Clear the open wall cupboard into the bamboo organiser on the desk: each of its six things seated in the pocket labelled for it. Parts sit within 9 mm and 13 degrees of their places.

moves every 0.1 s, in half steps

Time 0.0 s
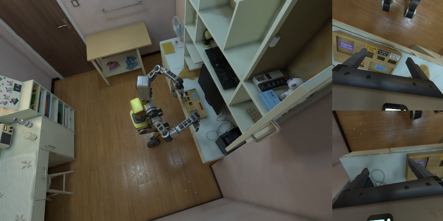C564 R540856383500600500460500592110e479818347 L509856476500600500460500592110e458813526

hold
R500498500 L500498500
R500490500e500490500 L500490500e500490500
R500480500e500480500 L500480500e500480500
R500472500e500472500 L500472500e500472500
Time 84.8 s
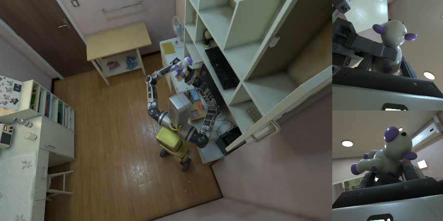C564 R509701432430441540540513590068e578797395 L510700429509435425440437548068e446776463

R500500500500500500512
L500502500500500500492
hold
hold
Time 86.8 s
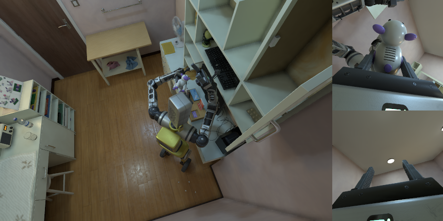C564 R527665392444417498480511597080e573779397 L511748430497457410415454525068e446794464

R522412437497468516500 L527604488532494488500e513516499
R526414437496466514500 L531604490533492491500e515512500
R533416436497466512496 L535606490533492491500e520512500
R538420436495464511500 L535606490533492491500e520512500
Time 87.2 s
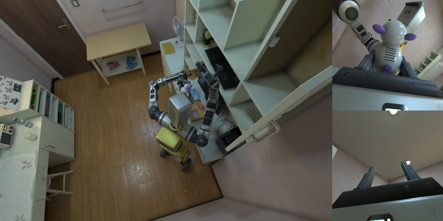C564 R533643377456411485452509587073e569762393 L518775427499483401409458508068e450798464

R540424435495464511497 L536604492534492493500
R546430433496466509500 L536604492536492494500
R552432433497466507497 L537604495535494491500
R559438432499464508500 L538604498534494493500e521510498
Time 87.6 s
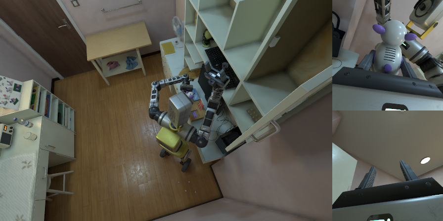C564 R543627362467408478429508570067e567748386 L526799426504510401407464493068e454801464

R563444432500464509497 L538604499534494493500e516504498
R568450432503464508500 L537604501535494491500
R574456432506464507500 L536604503535496491500
R581466436509466509500 L535604505533496491500
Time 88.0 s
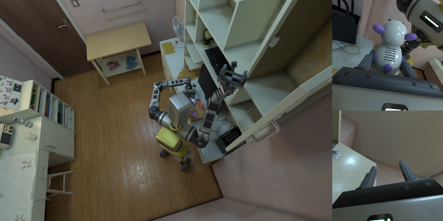C564 R558615346480407468412503547064e564737377 L535823426509535407406473481068e459803463

R587474438510466511495 L536604507533496491500
R587482449510466511500 L536602512534498489500
R585490457512468512497 L535602514535500490500e527510494
R586498469514470513500 L535602516533500491500e523510493
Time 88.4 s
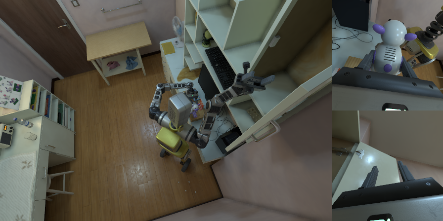C564 R578611334497410457403492523056e561729369 L543846428514557419404487474068e464807462

R586504479514470513497 L530602516530500492500
R584510489515468515500 L527602514526500492500
R583516496515470515500 L524600511521500492500
R579520505515470515500 L515588507515500496500
